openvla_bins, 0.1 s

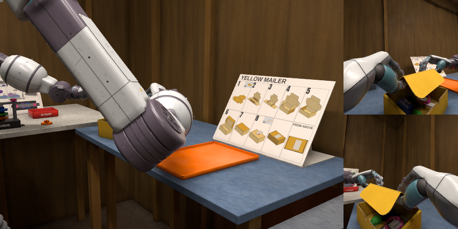R -111 -36 1346, -50 44 74, 20 -77 60, 2, tips 21 44 153, 31 67 153, 6 67 152. L -245 -55 1450, 77 61 -18, -64 72 -27, 1, tips 23 -45 153, 33 -66 154, 6 -66 152. Base. Camera 362, 0 -98 -19

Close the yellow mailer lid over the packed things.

129 129 125 141 132 123 0 129 116 132 130 134 130 129 131 130 128 128 128 128 128 128 0 128 128 128 128 128 128 128 128 128 128 128 128
